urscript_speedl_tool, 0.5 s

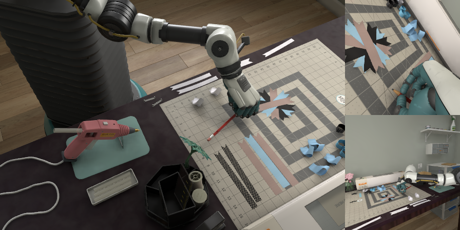R 197 754 535, -8 99 -9, 74 0 -67, 0, tips 18 37 106, 19 53 108, 7 44 71, -10 40 62, -21 39 57. Camera 1532, 0 82 57, 100 0 0

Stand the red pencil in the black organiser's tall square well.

speedl(in_tool([-0.005, 0.000, -0.040, 0.00, 0.00, 0.00]), a=5)
rq_move(255)
set_thumb([-0.003, -0.005, 0.002])
set_index([-0.001, 0.005, 0.001])
set_middle([0.000, 0.000, -0.005])
set_ring([0.000, 0.002, -0.002])
set_little([-0.001, -0.001, -0.004])
